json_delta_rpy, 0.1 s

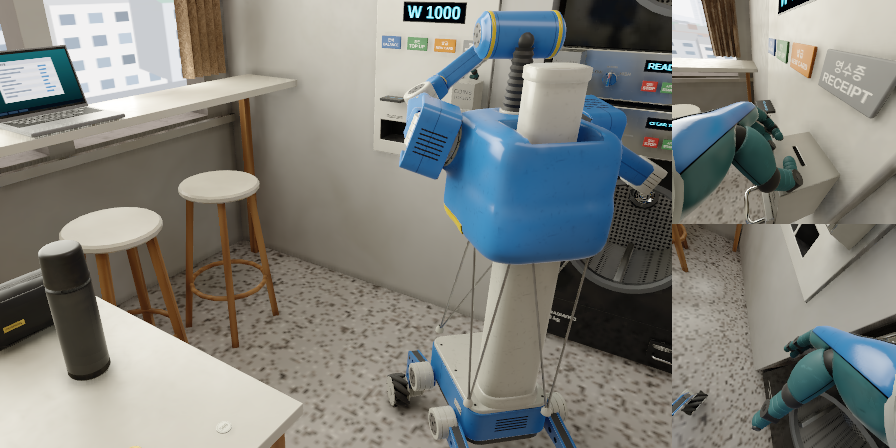R 384 -268 76, -21 0 -98, 98 0 -21, 96, tips 15 -12 123, 21 106 124, 4 106 125. L 735 -150 345, 52 -50 -69, -69 -72 0, 18, tips 17 -24 107, 17 -70 107, 6 -44 74. Base. Camera -1201 675 679, 90 -15 -42, -17 -99 0

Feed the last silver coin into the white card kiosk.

{"left": {"position": {"x": -7.6, "y": 16.9, "z": -0.2}, "rotation": {"roll": 1.9, "pitch": 0.6, "yaw": -1.0}, "grip": 0.20}}
